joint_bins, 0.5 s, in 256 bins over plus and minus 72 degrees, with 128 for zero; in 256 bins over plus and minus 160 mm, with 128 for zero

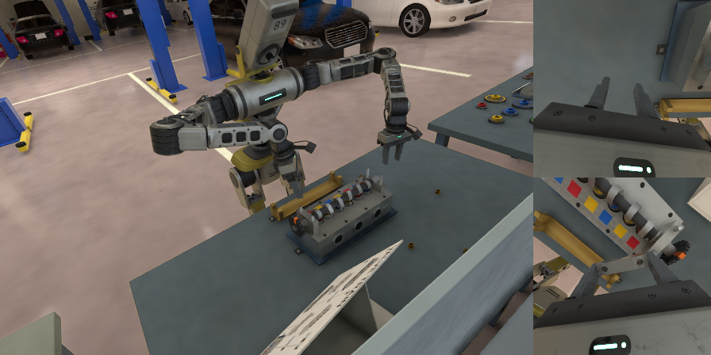R joints 107 46 -108 124 -90 65 24, 382 -111 189, 15 20 -97, 81 -59 0, 81. L joints 101 62 -115 107 -89 74 30, 420 299 122, 0 0 -100, -24 -97 0, 43. Torso joints 455. Base. Camera 994 -536 758, -73 38 -57, 54 83 -14

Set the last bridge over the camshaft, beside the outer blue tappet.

125 90 142 93 144 134 103 164 128 128 128 128 128 128 128 99 128 128 128 128
